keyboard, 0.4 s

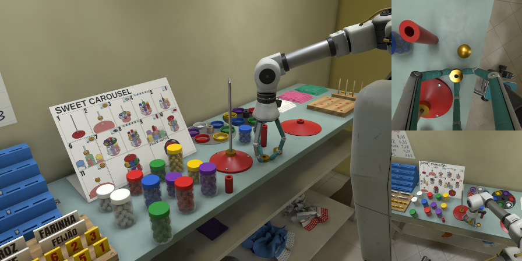R 205 513 889, 1 100 0, 32 0 -95, 32, tips 0 -23 199, 19 11 200, -19 11 200. Base. Camera 527, -3 41 91, 100 6 0

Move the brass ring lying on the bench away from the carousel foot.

> d2 r16 x18 thumb 0 10 -3 index -14 -9 -6 middle 14 -9 -6
